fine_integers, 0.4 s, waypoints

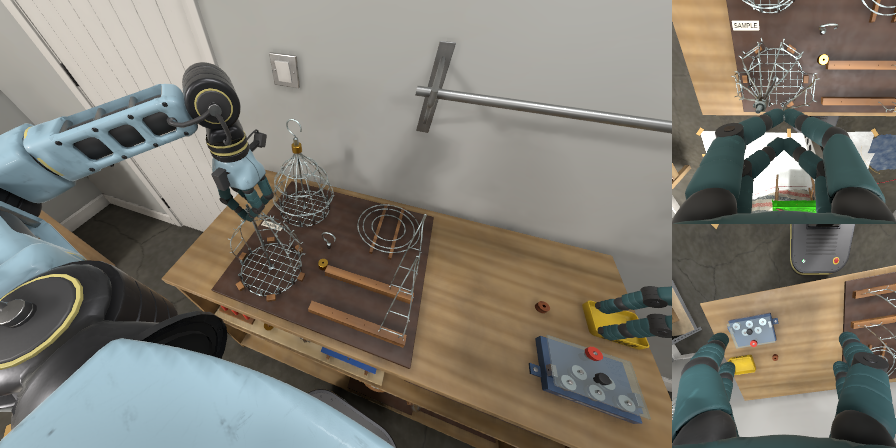R 386 -273 349, 0 0 -100, 0 100 0, 112, tips 19 -66 131, 19 66 131, -19 66 131, -19 -66 131. L 334 361 297, -1 1 -100, 16 -99 -1, 0, tips 19 6 130, 19 -7 130, -19 -5 130, -19 6 130. Base. Head 30 50. Camera 119 39 664, 56 32 -77, 50 -87 0
38645,-27342,34854,1,-31396,1,11170,1857,-6587,13115,1857,6571,13121,-1857,6570,13121,-1857,-6571,13121,33420,36075,29742,-31225,-2522,114,0,1858,616,13042,1857,-676,12994,-1857,-496,13033,-1857,560,13011,0,0,0,5228,8729

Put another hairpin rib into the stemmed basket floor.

38629,-27361,34856,1,-31391,-4,11170,1857,-6583,13116,1857,6567,13122,-1857,6567,13122,-1857,-6567,13122,33461,36054,29365,-31231,-2526,108,0,1858,-521,12513,1857,1087,12021,-1857,1254,11983,-1857,-1120,12044,-19,-8,1,5225,8729
